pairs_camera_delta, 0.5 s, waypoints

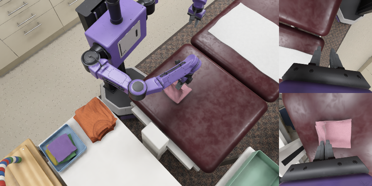R 242 -39 1284, -21 58 78, 70 -47 54, 6. L 353 -456 1362, 4 39 92, -80 -54 27, 30. Base. Camera 2024, -4 -40 -92

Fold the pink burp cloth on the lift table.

R: position x=+40 y=-16 z=+54 rotation rx=-4.9 ry=-4.5 rz=+1.8 grip=+1 | L: position x=-1 y=+0 z=+0 | base forward=+0 left=+0 turn_left=+0.0
